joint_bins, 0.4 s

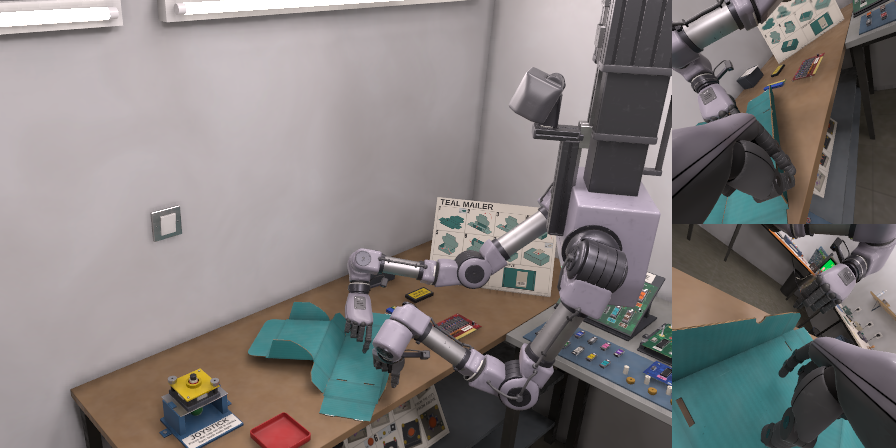R joints 44 -15 54 27 -97 -98, 585 -22 44, 13 5 -99, -35 94 0, 41, tips 15 8 125, 24 85 126, 5 43 74, -11 40 66, -27 37 59. L joints 16 2 107 41 -110 -60, 458 170 69, -3 -1 -100, -18 98 -1, 0, tips 14 -40 124, 21 -50 125, 5 -44 68, -12 -41 61, -27 -38 55. Torso joints 539. Base. Camera 324 1562 1119, 19 -90 -40, -98 -22 2

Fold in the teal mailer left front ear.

128 128 125 128 130 127 108 128 128 128 128 128 128 128 128 128 128 128 128 128 128 128 128 128 127 127 128 126 1 128 128 128 128 128 128 128 128 128 128 128 128 128 128 128 128 128 128 128
